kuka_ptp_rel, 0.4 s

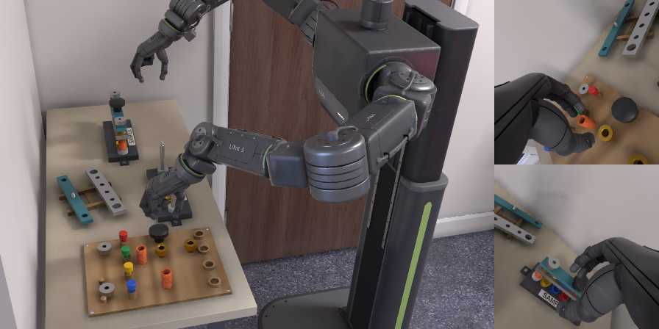R joints 127 75 -125 121 -110 60 -128, 494 -310 215, 0 0 -100, 100 0 0, 40, tips 13 13 104, 20 66 105, 5 66 105, -9 34 55, -18 32 50. L joints 95 47 -110 113 51 -54 67, 533 133 109, 0 0 -100, -97 26 0, 29, tips 13 -18 104, 20 -60 106, 5 -60 106, -8 -34 56, -18 -33 50. Torso joints 707. Base. Camera 666 1125 856, -25 -81 -53, -96 27 4

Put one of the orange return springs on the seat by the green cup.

R: PTP_REL {A1 -0.01, A2 -0.05, A3 0.00, A4 -0.09, A5 0.06, A6 -0.03, A7 -0.04}
R: GRIP(40.4)
L: PTP_REL {A1 -2.96, A2 7.94, A3 -1.93, A4 -5.12, A5 1.44, A6 9.25, A7 -10.63}
L: GRIP(29.3)
